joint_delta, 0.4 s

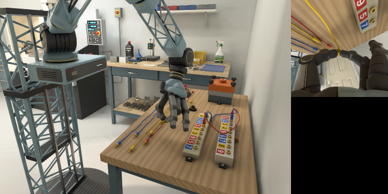R joints 33 58 52 116 103 -73 -70, 603 -52 977, -10 -47 -88, 75 -61 25, 5, tips 0 -17 158, 30 96 176, 0 11 161, -30 94 177. Torso joints 650. Base. Camera 775 -762 1350, -32 88 -35, 94 34 0

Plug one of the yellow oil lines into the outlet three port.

R597458601510527590442495t500515491i500500500m500476483r500501499
